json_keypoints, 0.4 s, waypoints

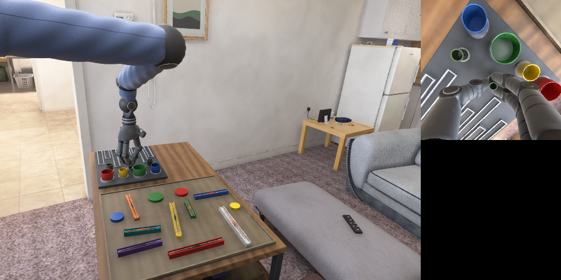R 794 -60 60, -2 -1 -100, -100 -2 2, 4, tips 0 -14 176, 15 11 178, -15 14 178. Base. Camera -41 -923 616, 82 45 -35, 49 -87 5
{"arm": {"points": [796.2, -59.4, 180.0, 806.0, -59.9, 59.8, 782.0, -60.3, 60.2], "thumb": [0.0, -14.1, 176.3], "index": [15.2, 10.8, 178.2], "middle": [-15.2, 13.9, 177.9]}, "base": [0.0, 0.0, 0.000]}

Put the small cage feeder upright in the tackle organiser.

{"arm": {"points": [797.3, -58.6, 167.4, 804.3, -59.9, 47.2, 784.3, -60.2, 47.7], "thumb": [0.0, -8.9, 174.3], "index": [15.2, 7.5, 177.1], "middle": [-15.2, 8.7, 175.8]}, "base": [0.0, 0.1, 0.000]}
